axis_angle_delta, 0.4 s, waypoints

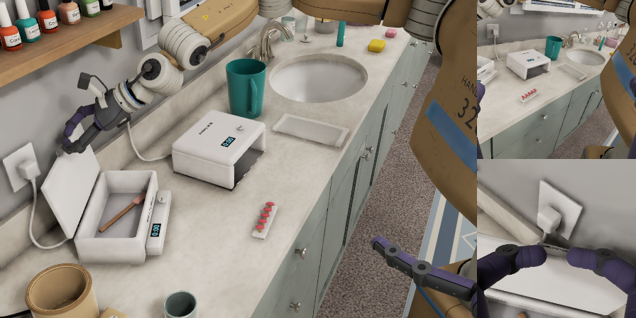R 698 -460 1087, 83 -17 -53, -13 -99 11, 15, tips 0 -16 130, 0 16 130. L 295 99 1248, -9 -99 -11, -97 6 25, 126, tips 0 75 146, 0 -74 147. Camera 610 372 1579, -25 -78 -58, -95 31 -1

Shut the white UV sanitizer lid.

right position: 4.0 -1.5 -1.0; rotation: 0.41 -0.47 -0.79 12.2; gripper: 1.5; thumb: 0.0 0.0 0.0; index: 0.0 0.0 0.0
left position: 0.1 0.0 0.0; rotation: -0.82 -0.17 0.54 0.1
